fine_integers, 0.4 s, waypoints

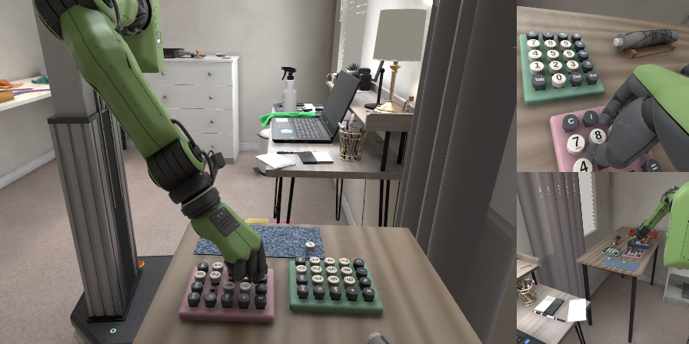R 355 -625 43, 13 22 -97, 69 -72 -7, 15, tips 15 25 124, 16 66 125, 6 44 64, -10 42 58. Base. Camera 336 -1141 434, 7 93 -37, 100 -7 1
35487,-62507,4317,-27609,-11029,-3062,1510,1530,2500,12430,1553,6638,12516,637,4381,6445,-984,4161,5769,0,0,0

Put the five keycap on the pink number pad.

37330,-59661,5796,-25981,-11959,-4234,1665,1540,2471,12432,1493,6861,12517,637,4376,7078,-981,4049,6453,2,0,2
